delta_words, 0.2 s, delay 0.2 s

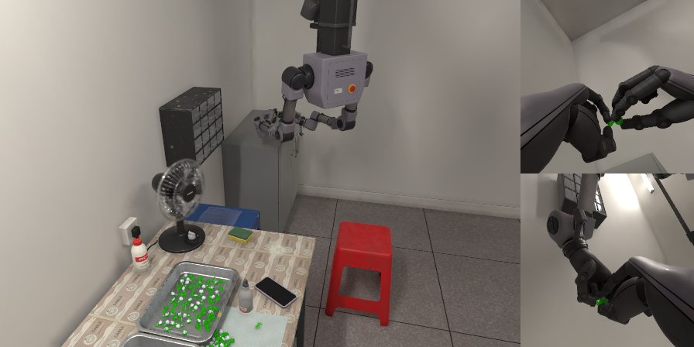R 121 830 2534, -87 3 49, -36 -71 -61, 7, tips 14 34 125, 21 57 126, 5 55 126, -12 42 58, -28 39 52. L 94 832 2556, 41 32 85, 0 93 -36, 0, tips 16 -34 108, 22 -54 110, 5 -44 71, -11 -41 63, -27 -38 56. Base. Camera 1797, -1 45 90, 100 2 0

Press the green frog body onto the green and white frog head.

R left 2 away 1 close 7t502510497i499493498m500498499r500500500l500500500 L right 0t500499499i500502499m500500500r500500500l500500500 B500500500
